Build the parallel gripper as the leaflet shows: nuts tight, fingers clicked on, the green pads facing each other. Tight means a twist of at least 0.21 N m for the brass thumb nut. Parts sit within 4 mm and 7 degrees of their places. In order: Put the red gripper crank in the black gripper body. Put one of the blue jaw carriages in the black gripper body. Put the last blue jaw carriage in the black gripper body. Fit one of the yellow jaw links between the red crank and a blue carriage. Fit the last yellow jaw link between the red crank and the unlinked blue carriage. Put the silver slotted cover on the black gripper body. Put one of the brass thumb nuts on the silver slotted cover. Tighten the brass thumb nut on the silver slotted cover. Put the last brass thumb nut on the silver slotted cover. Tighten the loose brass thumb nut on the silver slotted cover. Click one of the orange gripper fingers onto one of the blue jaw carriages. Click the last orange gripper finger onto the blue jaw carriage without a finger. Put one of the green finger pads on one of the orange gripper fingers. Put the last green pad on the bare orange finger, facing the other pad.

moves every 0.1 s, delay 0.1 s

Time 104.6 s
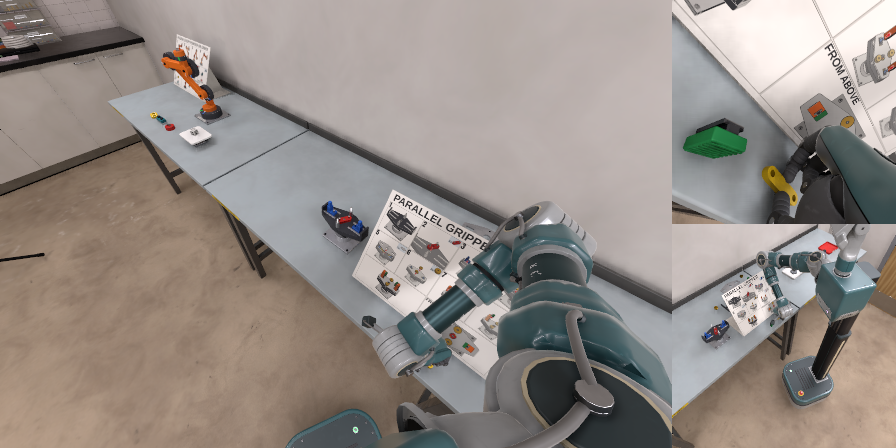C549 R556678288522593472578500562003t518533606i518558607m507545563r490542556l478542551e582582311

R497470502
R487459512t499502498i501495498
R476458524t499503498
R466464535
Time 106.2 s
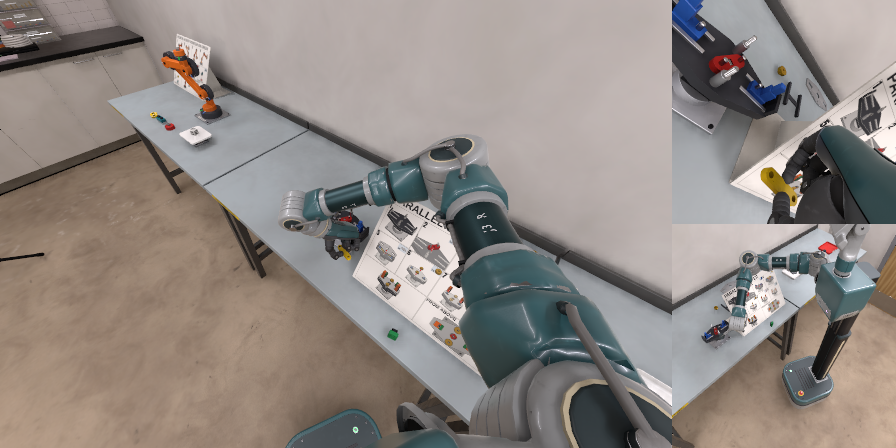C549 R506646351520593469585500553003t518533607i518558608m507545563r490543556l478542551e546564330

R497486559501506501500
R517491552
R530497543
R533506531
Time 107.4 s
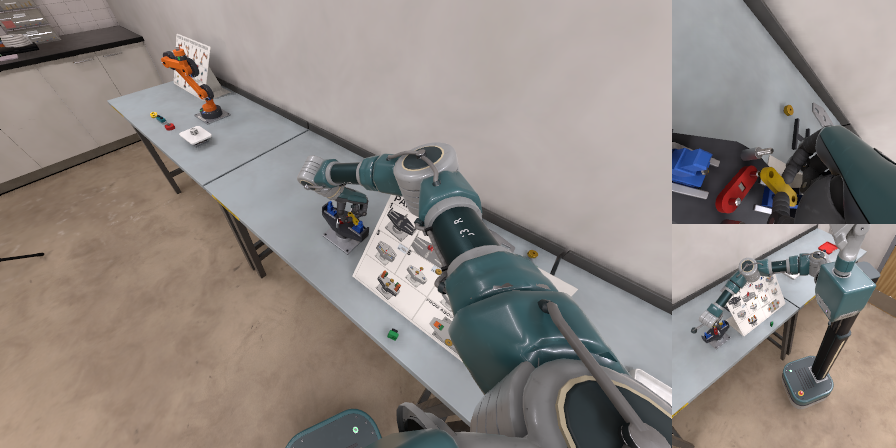C549 R516650382517593468588500547003t518533607i518558608m507545563r490543557l478542551e537568330

Rt499502499
R500499498
hold
hold
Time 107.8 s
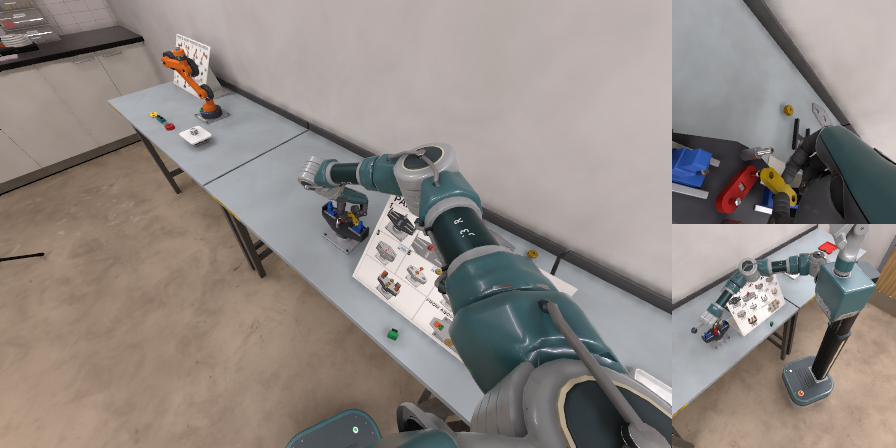C549 R516650382517593468588500547003t517533607i519558608m507544566r490542558l478541553e537568330

R500499498
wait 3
R499500499500501500500
R498502500500502500500
R497503500500502500500
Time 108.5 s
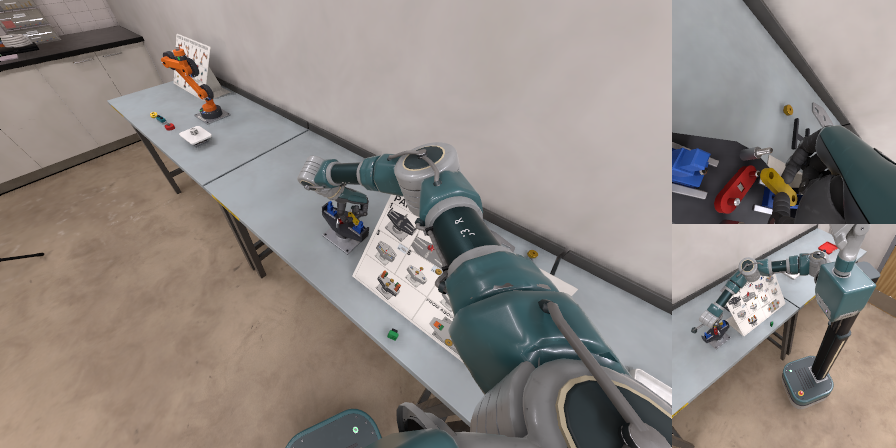C549 R516650382517593468589500547003t517533607i519558608m507544566r490542558l478541553e537568330

R498504500
R499504499
R500504499
R500503499
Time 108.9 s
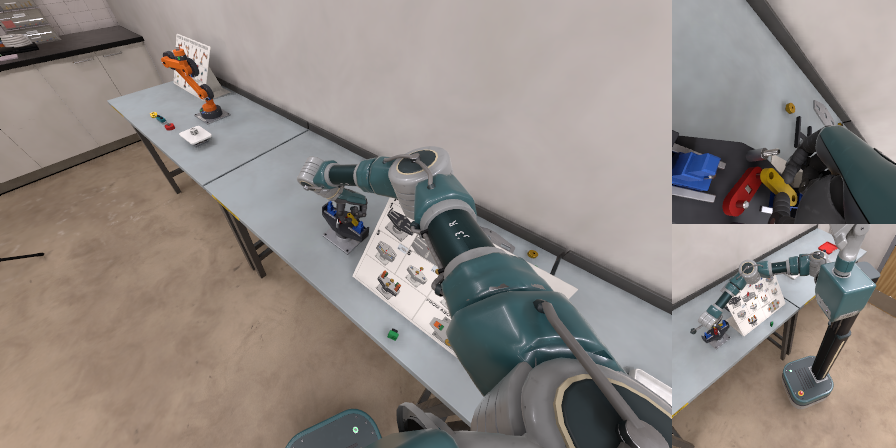C549 R516651382516593468589500545003t517533607i519558608m507544566r490542558l478541553e535569330

R500503498
R499504498
R499504498
R500504499
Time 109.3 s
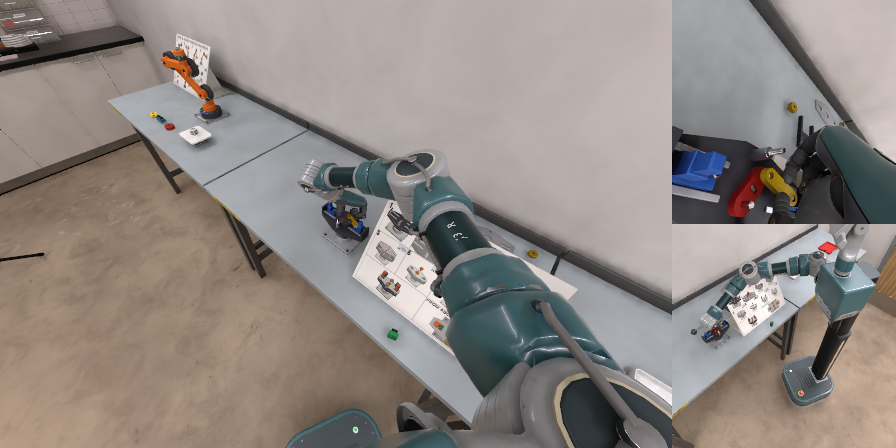C549 R516653382516593468589500545003t517533607i519558608m507544566r490542558l478541553e534570329

hold
R500501498t501502499m500500501r500499501l501500501
Ri501495497
Rt501503499m500500499r500500499l501500500
Rt500502499i500496498r500501499l500500499
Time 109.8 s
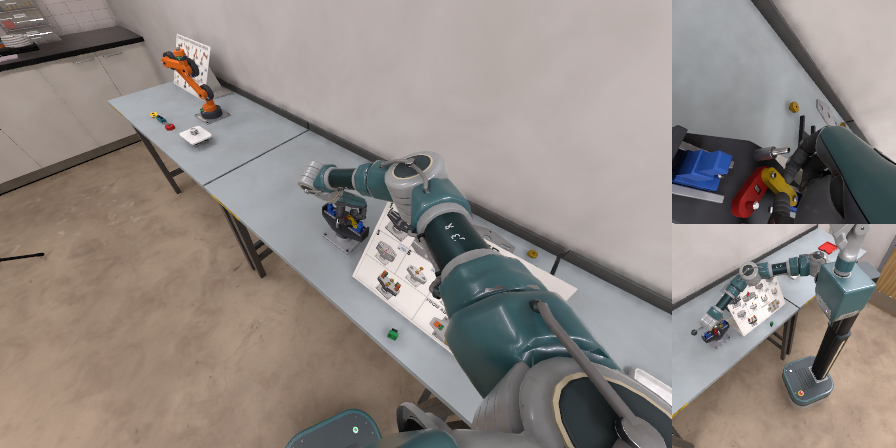C549 R516654382516593468589500545003t518533607i519558608m507544566r490542559l479541553e534571329

Rt500501500i500499500m500500499
Rt500499500i500501500m500500501r500500501l500500501
Rt500498500i500502500l500500501
Rt500497501i500502500
Rt500497500i500503500
Rt500496500i500505500m500500502r500499501l500499501
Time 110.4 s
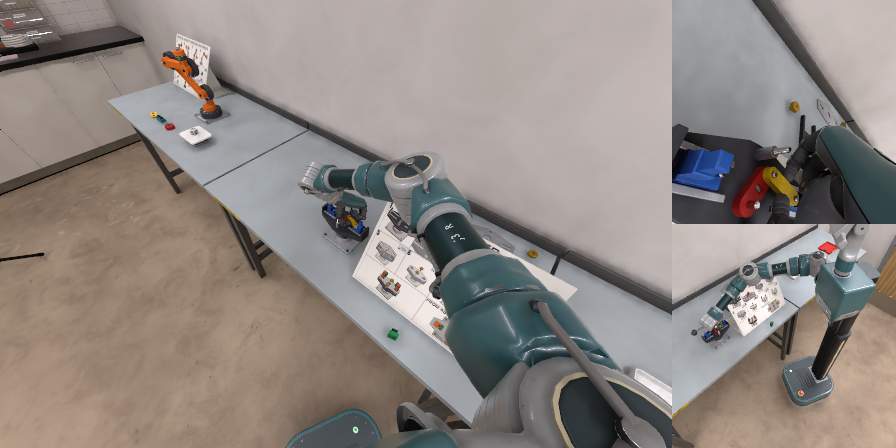C549 R516654382516593468589500545005t517532607i518560608m507544567r490542559l478541554e534571329

Ri499504500m500500505r500498503l500500502
Rm500500505r500499505l500500502
Rm500500504l500500502
Rm500500503r500500502
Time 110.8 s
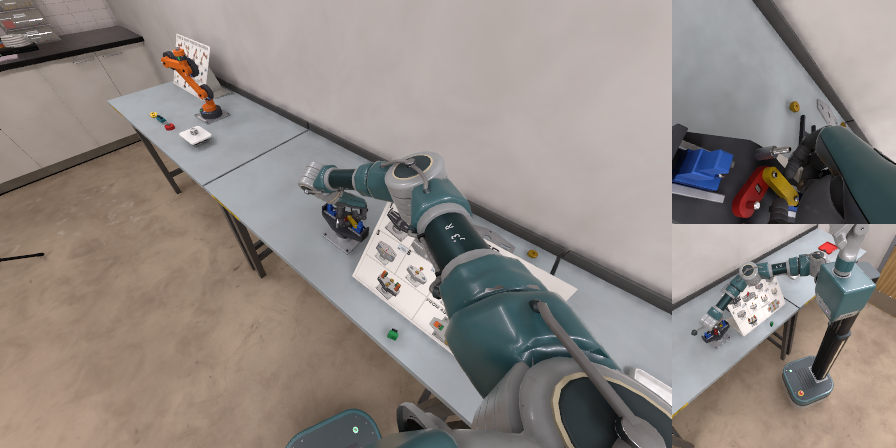C549 R516655382516593468589500545012t517527607i518565608m507544570r490540561l478540555e534571329

Rr500500502l500500502
Rt500500499
hold
R499495499l501499502
R500486499
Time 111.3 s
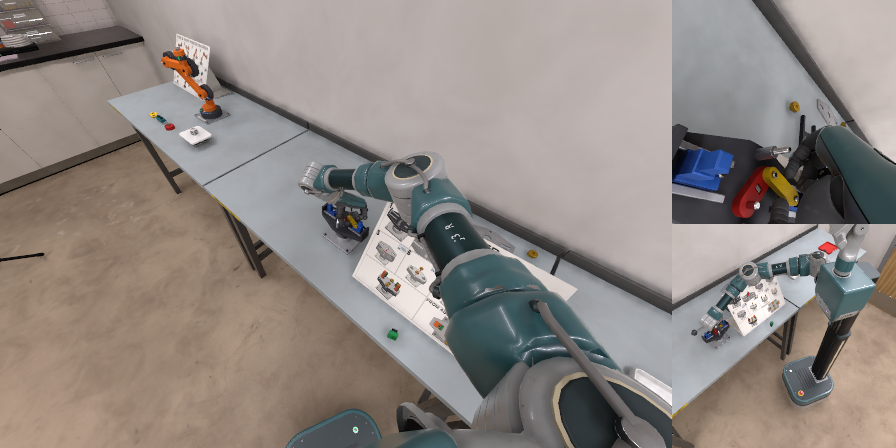C549 R516655382516593468589500545012t517527606i517565608m507544574r490540566l478540558e534571329

R500476498
R500469498t500501501
R499466498
R500468499
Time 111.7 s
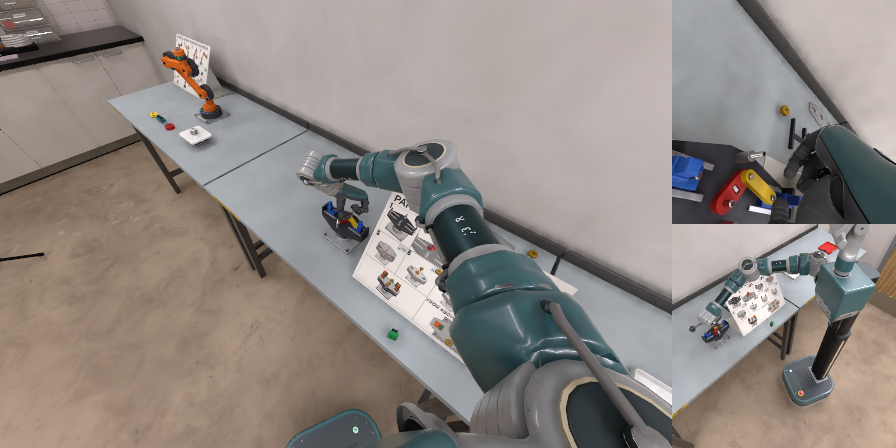C549 R516645382516593468589500545011t517528606i517565608m507544574r490540566l479539560e537566330

R499472498
R500478498
R500483499
R500491499
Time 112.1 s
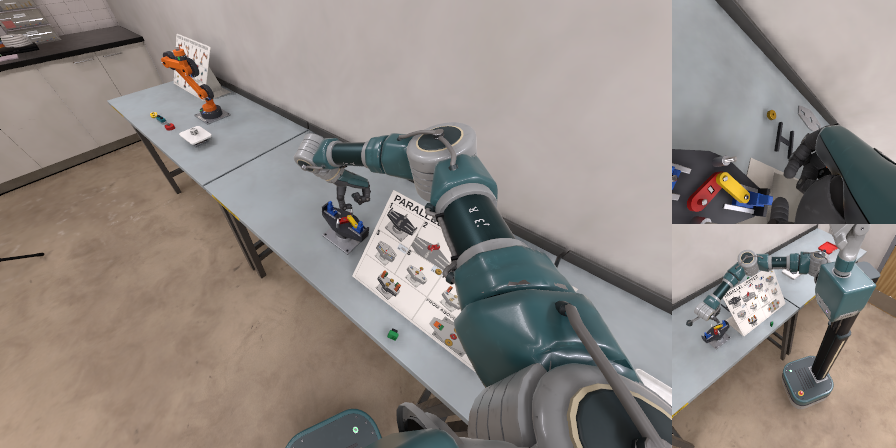C549 R516635382516593468589500545011t517528607i517565608m507544574r490540566l479539560e540560331

R499496499
hold
hold
B501500499
B507498495
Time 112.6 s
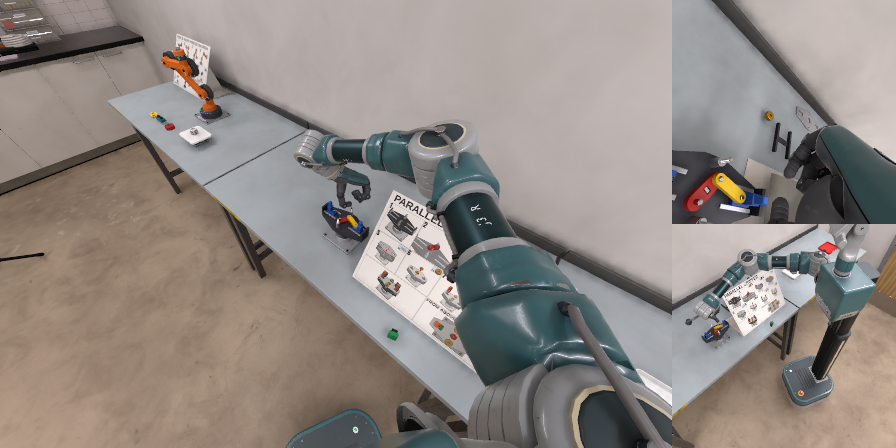C549 R516633382516593468589500545011t517528607i517565608m507544574r490540566l479539560e540558331

B517496487
B528493479
B537490472
B542488468
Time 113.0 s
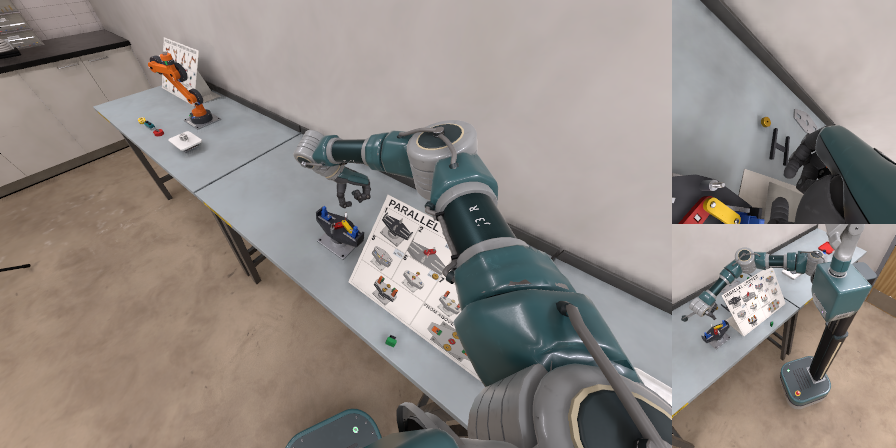C549 R516633383516593468589500545011t517528607i517565608m507544574r490540566l479539560e539559330

B544488466
B542489467
B538490471
B531492477
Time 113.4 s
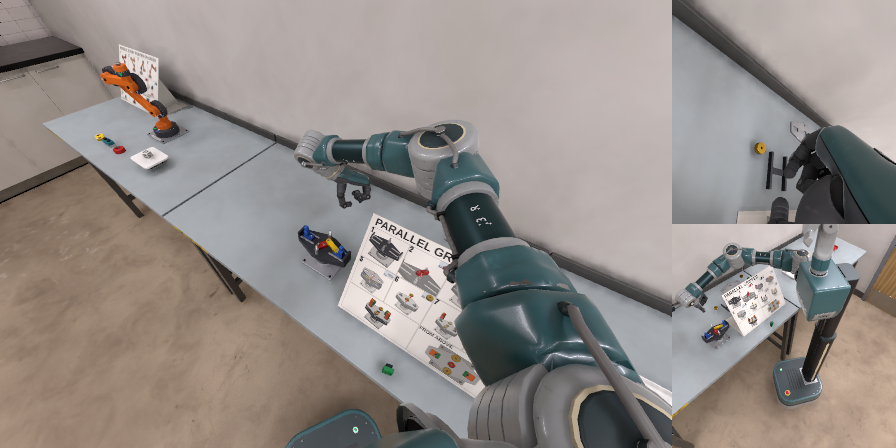C549 R516633382516593468589500545011t517528607i517565608m507544574r490540566l479539560e539559328

B521494484
B510497492
hold
hold
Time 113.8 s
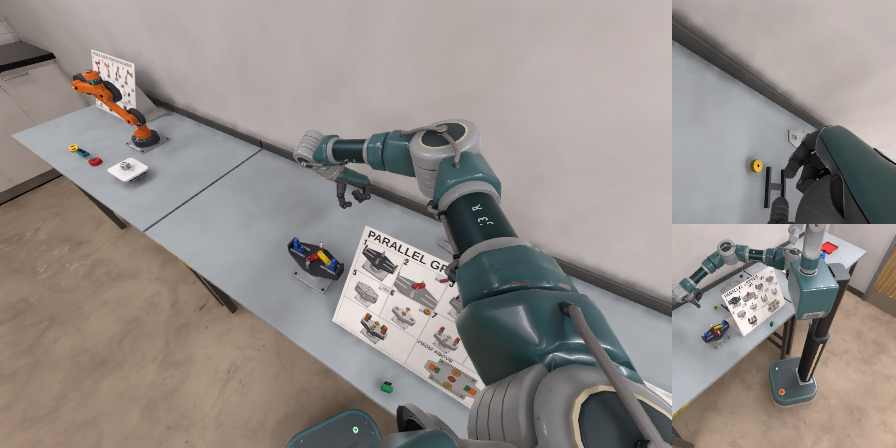C550 R516633381516593468589500545011t517528607i517565608m507544574r490540566l479539560e541558329

hold
hold
hold
hold
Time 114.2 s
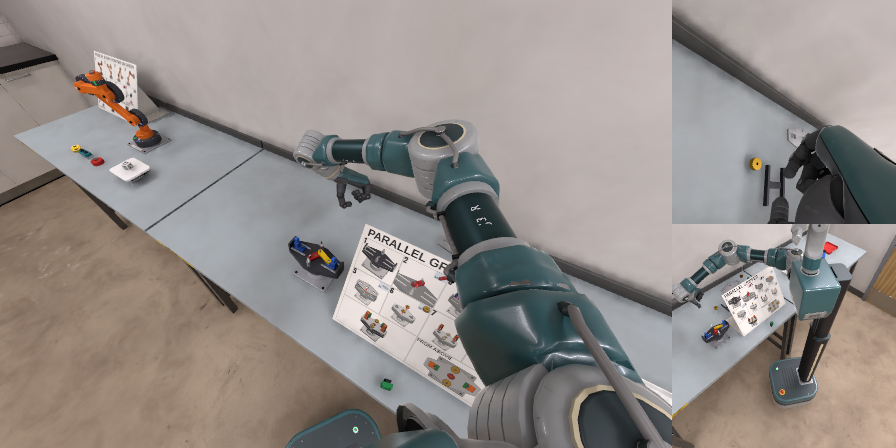C549 R516633382516593468589500545011t517528607i517565608m507544574r490540566l479539560e540559331

hold
hold
R508502494501507500500
R517506489502514501500
